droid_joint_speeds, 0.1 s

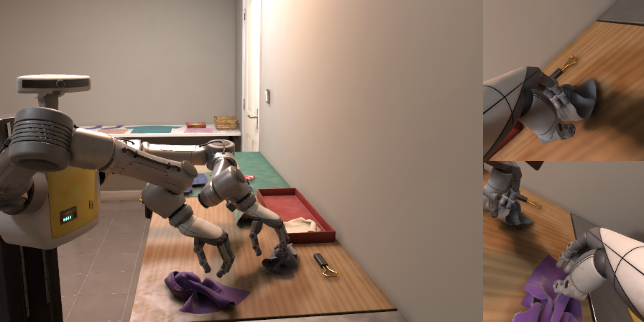R joints 110 57 -106 112 -117 51 -90, 612 -99 74, 8 8 -99, 99 8 8, 22, tips 15 31 135, 25 70 135, 7 70 135, -11 70 131. L joints 80 46 -79 109 49 -87 99, 698 107 44, 1 1 -100, -96 -28 -2, 37, tips 14 -24 134, 25 -77 135, 7 -77 135, -11 -78 132. Torso joints 558. Base. Camera 990 -1066 571, -30 93 -21, 95 31 1

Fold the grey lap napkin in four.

[0.00, 0.00, 0.00, 0.00, -0.01, 0.00, 0.01, 0.78, 0.000, 0.000, 0.000, 0.000, 0.000, 0.000, 0.000, 0.000, 0.000, 0.000, 0.000, 0.000, -0.07, -0.02, -0.04, 0.00, -0.09, 0.03, 0.04, 0.64, 0.000, 0.000, 0.000, 0.000, 0.000, 0.000, 0.000, 0.000, 0.000, 0.000, 0.000, 0.000, 0.003, 0.000, 0.000, 0.00]
